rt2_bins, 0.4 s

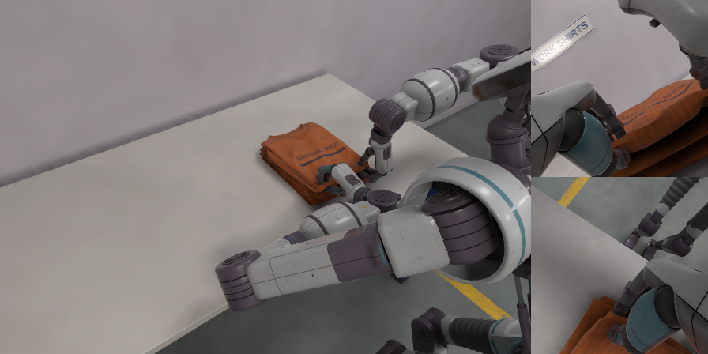R 550 -128 869, 64 -2 -77, -77 1 -64, 9, tips 22 44 153, 30 73 154, 6 73 154. L 555 38 868, 64 -1 -77, -77 1 -64, 11, tips 21 -43 153, 30 -74 154, 6 -75 154. Base. Camera -127 846 1792, 59 -47 -66, -59 -80 4

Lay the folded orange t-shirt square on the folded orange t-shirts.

0 127 128 129 128 130 128 214 128 126 128 128 130 128 128 131 128 127 128 130 128 131 128 200 128 134 128 128 125 128 128 126 128 128 128 128
